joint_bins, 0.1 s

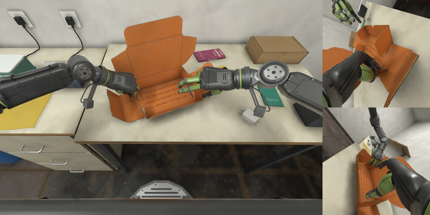R joints 60 65 -68 115 124 -37 -75, 432 -117 129, 34 44 -83, -7 89 45, 92, tips 16 -6 124, 23 99 126, 6 103 125, -10 40 67, -22 39 60. L joints 74 53 -85 105 90 -43 -51, 492 130 50, 38 -2 -92, 1 100 -1, 0, tips 11 -39 124, 22 -50 123, 2 -53 124, -10 -43 56, -22 -42 51. Torso joints 412. Base. Head 0 55. Camera 93 -1 520, 57 0 -82, 0 -100 0

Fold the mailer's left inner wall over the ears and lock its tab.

135 120 128 117 125 116 128 189 128 129 128 128 128 128 128 125 128 128 128 128 128 128 128 128 128 128 128 128 128 128 0 128 128 128 128 128 128 127 129 126 128 128 128 128 128 128 128 128 128 128 128 128
